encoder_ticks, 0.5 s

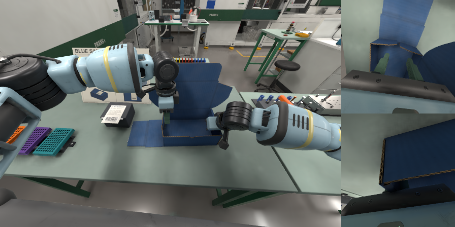R joints 103 43 -87 115 52 -78 69, 538 -163 24, 46 5 -89, -11 99 0, 9. L joints 125 19 -95 90 98 -87 -12, 516 49 110, 0 -1 -100, 99 12 0, 48. Torso joints 404. Base. Head 5 46. Camera 194 6 461, 69 6 -72, 9 -100 0
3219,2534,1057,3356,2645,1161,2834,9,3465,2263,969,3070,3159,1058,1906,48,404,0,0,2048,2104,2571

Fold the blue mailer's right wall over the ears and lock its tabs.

3217,2629,1050,3359,2657,1226,2764,4,3480,2382,936,3189,3134,1091,2228,0,405,0,0,2048,2104,2571
